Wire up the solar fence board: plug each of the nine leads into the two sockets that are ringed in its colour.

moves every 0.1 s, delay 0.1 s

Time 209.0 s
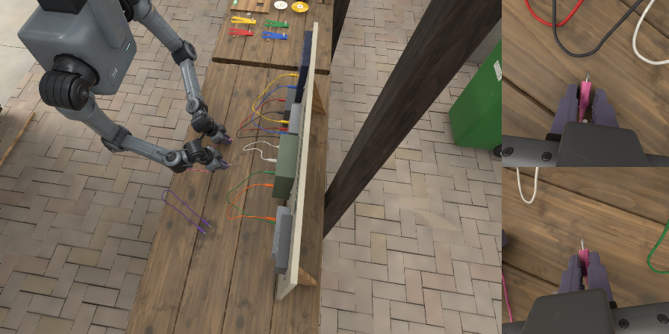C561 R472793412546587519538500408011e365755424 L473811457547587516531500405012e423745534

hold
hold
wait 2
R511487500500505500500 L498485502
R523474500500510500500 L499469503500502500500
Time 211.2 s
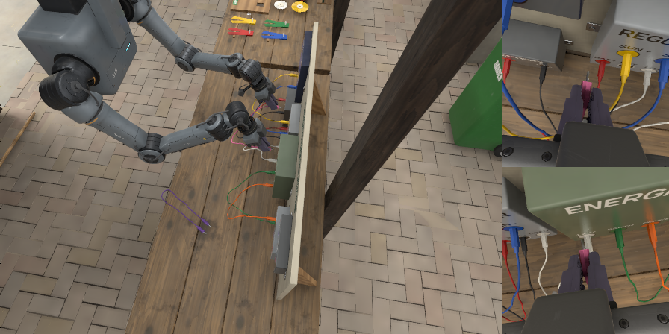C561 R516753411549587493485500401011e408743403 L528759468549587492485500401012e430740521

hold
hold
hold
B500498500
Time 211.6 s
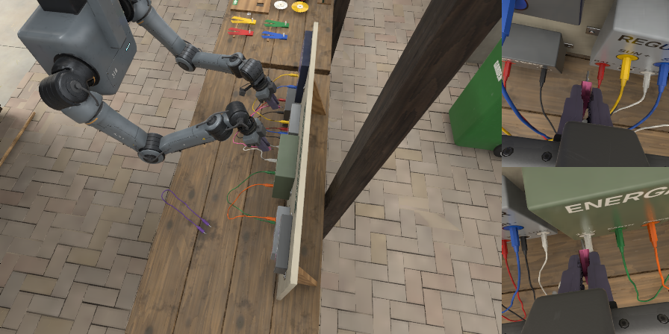C561 R516753411549587493485500401011e408743404 L528759468549587492485500401012e431740521

B500492500
B499485500
B498477500
B497470500
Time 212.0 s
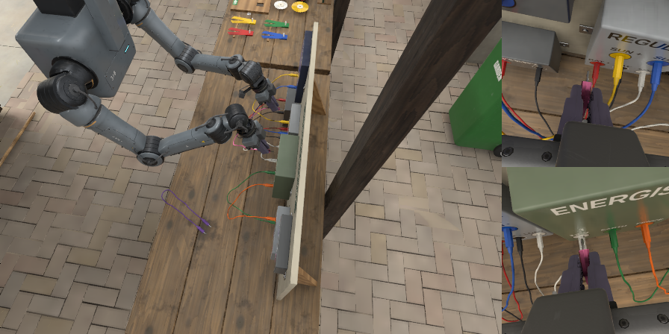C561 R514753403549587493485500401011e407743397 L526759461549587492485500401012e429740515

B497462500
B497456500
B496450500
B495445500
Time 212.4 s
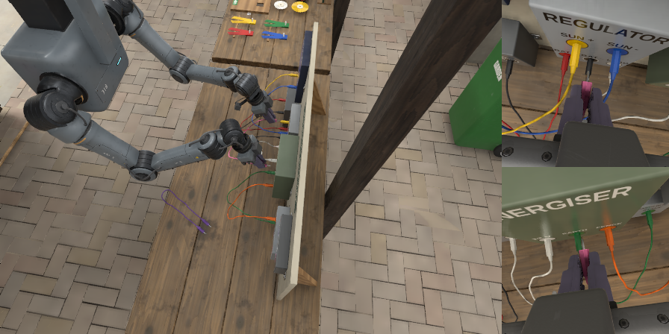C561 R510753386549587493485500401011e402743379 L522759444549587492485500401012e425740496

B495441500
B495437500
B495434500
B495432500
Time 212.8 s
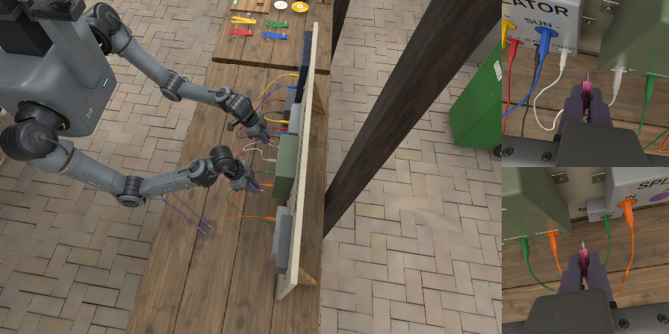C561 R503753355549587493485500401011e396743352 L515759412549587492485500401012e418740469

B495432500
B495431500
B495431499
B494433499
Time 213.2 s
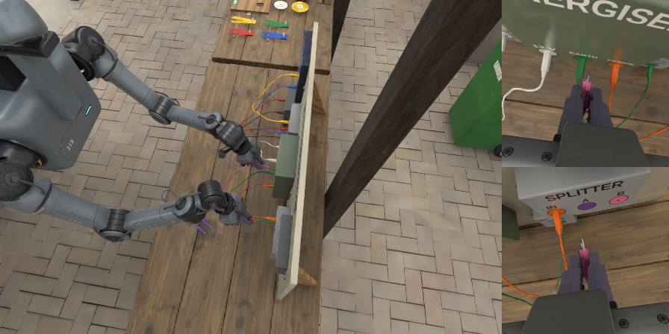C561 R496753325549587492484500401011e389743322 L508759382549587492485500401012e412740439

B494436500
B495439500
B496443500
B496448500
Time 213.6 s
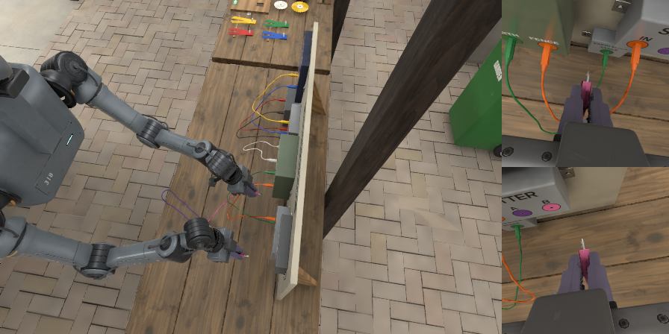C561 R490753298549587492484500401011e382743295 L502759356549587492485500401012e405740412

B497453500
B497459500
B497466500
B498474500
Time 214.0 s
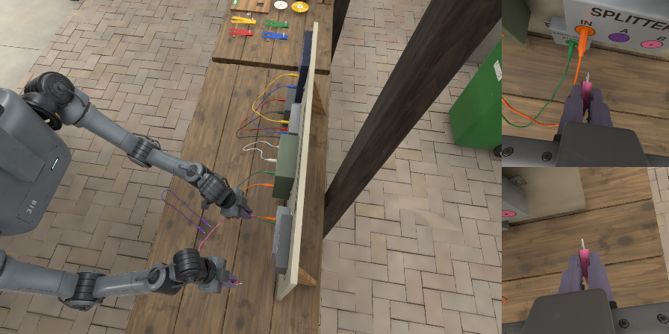C561 R486753283549587492484500401011e378743277 L498759340549587492485500401012e401740394

B499481500
B499489500
hold
hold
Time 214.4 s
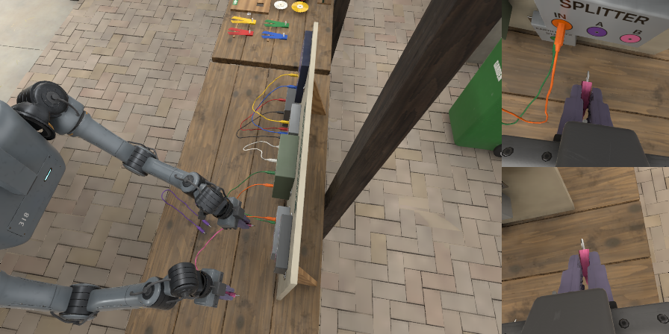C561 R485753278549587493484500401011e377743271 L497759335549587492485500401012e400740388

hold
hold
hold
hold
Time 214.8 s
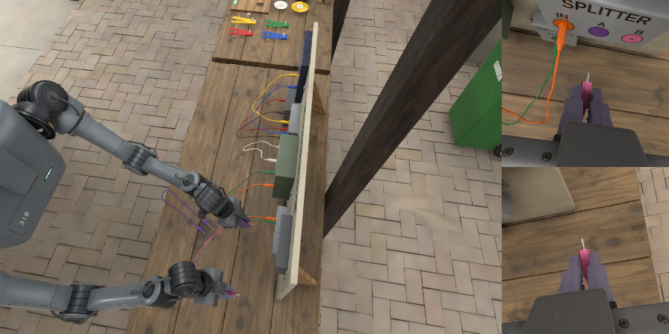C561 R485753278549587493484500401011e377743271 L497759335549587492485500401012e400740389

hold
L501501498
L505507488
L510514477
L513517471
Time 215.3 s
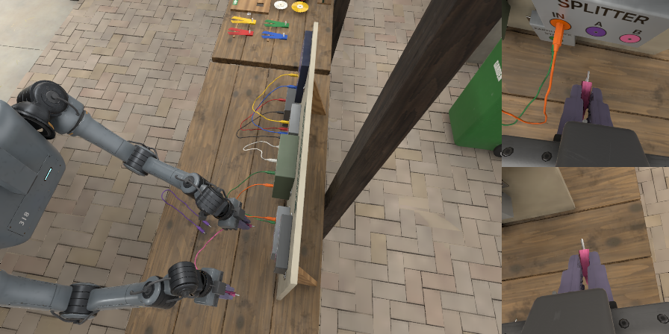C561 R485753278549587493484500401011e377743271 L498761332549587493485500401012e402738387

L514518470
L516515474
L517511479
L517506488
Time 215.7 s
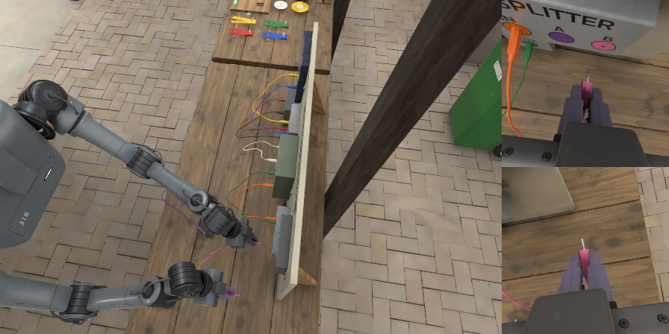C561 R485753278549587492484500401011e377743271 L506769319549587493485500401012e409730379

L514501495
L511499499
L508499498
L508499498
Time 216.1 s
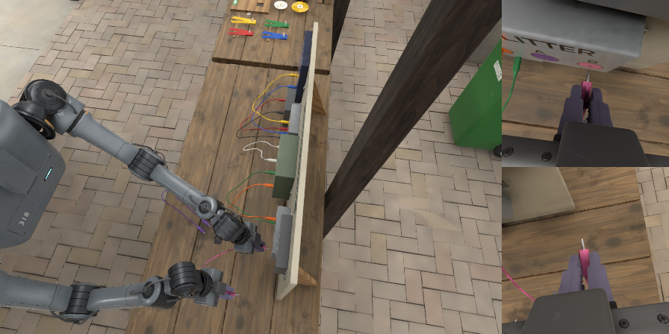C561 R485753278549587493484500401011e377743271 L511769317549587492485500401012e412725376

L507500499
hold
L503499500
hold
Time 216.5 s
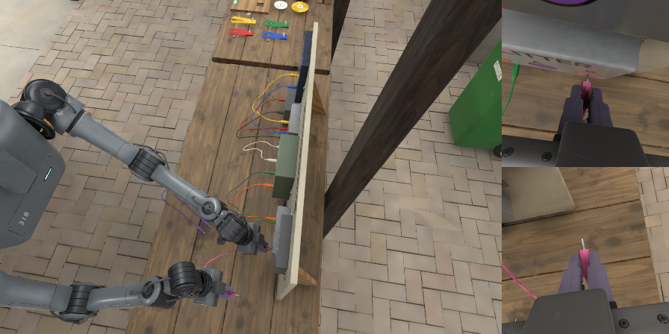C561 R484753278549587493484500401011e377743271 L513769317549587493485500401012e413723375

hold
hold
L507498499
L511497498500500498500
L512496498499500497500
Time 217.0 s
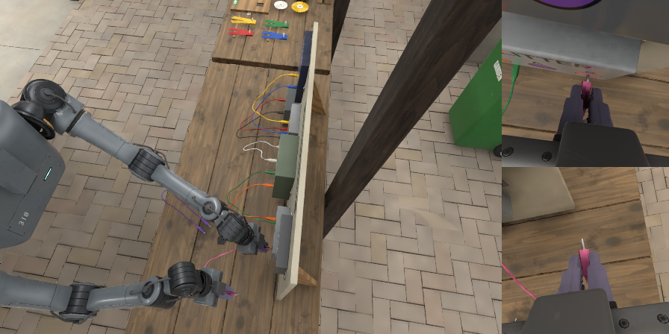C561 R484753278549587493484500401011e377743271 L514769317549587493485501401012e414722374

L513495498
L515494498499500497500
L514494498
L512494498
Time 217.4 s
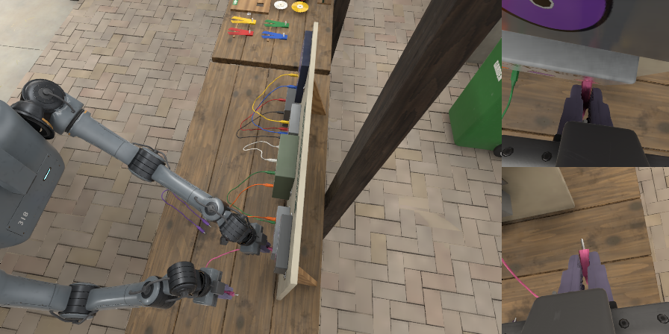C561 R484753278549587493484500401011e377743271 L515769317548587493485501401012e416719373

hold
hold
L506497499499500497500
L501500500499500499510
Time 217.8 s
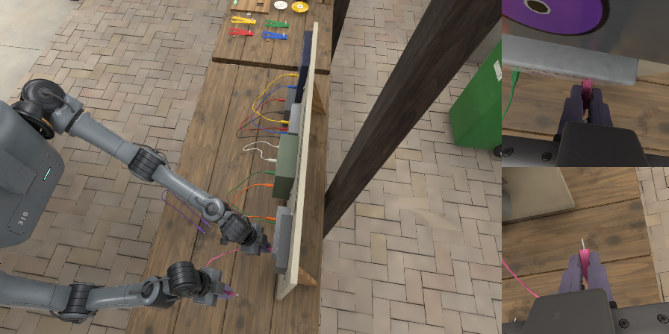C561 R484753278549587493484500401011e377743271 L515769317549587493485500401012e415720373

L500500500
hold
hold
hold
